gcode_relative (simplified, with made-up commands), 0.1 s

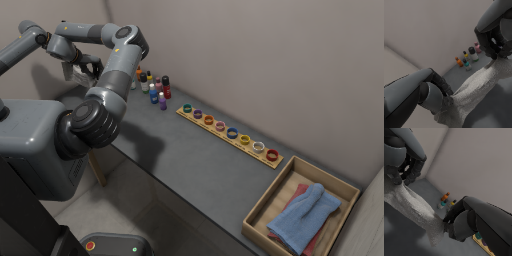R 588 24 208, -1 -1 -100, 88 -48 -1, 0, tips 16 47 120, 25 60 124, 6 60 124, -13 54 121. L 687 159 207, -1 1 -100, -78 63 1, 0, tips 17 -43 122, 25 -60 125, 6 -59 124, -13 -52 121. Base. Camera -389 -524 933, 69 9 -72, 9 -100 -4

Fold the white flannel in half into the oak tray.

T1 G91 G1 X-4.5 Y-0.9 Z5.5
T2 G91 G1 X-4.2 Y-1.5 Z5.5 A0.0 B0.0 C0.0 S0.0
